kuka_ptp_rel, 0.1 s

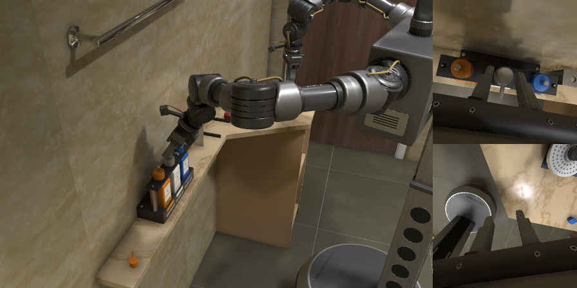R joints 109 18 -111 102 -71 14 -50, 515 -141 1012, 0 0 -100, 69 -73 0, 37. L joints 110 66 -122 101 -54 -19 -42, 583 522 995, 51 15 -85, 28 -96 0, 37. Torso joints 768. Base. Camera -192 1318 1743, 50 -67 -55, -80 -60 0

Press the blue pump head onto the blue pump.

R: PTP_REL {A1 -0.41, A2 0.78, A3 -0.36, A4 -0.29, A5 -0.25, A6 -0.06, A7 0.83}
L: PTP_REL {A1 0.78, A2 0.00, A3 0.31, A4 0.17, A5 -1.05, A6 0.36, A7 0.28}
